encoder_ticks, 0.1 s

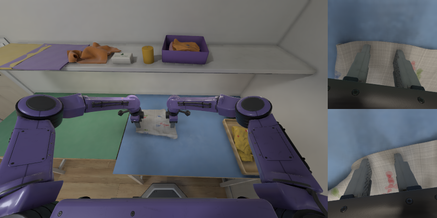R joints 94 15 61 78 -59 -75 -12, 538 -57 14, 0 0 -100, -100 -3 0, 40. L joints 101 30 50 86 -57 -67 -25, 539 172 14, -1 0 -100, 100 -4 -1, 40. Torso joints 709. Base. Head 0 50. Camera 127 0 660, 64 0 -77, 0 -100 0
3115,2224,2737,2930,1381,1199,1908,40,3201,2386,2619,3032,1400,1283,1766,40,709,0,0,2048,2048,2617

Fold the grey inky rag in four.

3113,2223,2737,2929,1381,1200,1907,30,3200,2385,2619,3030,1400,1284,1765,30,709,0,0,2048,2048,2617
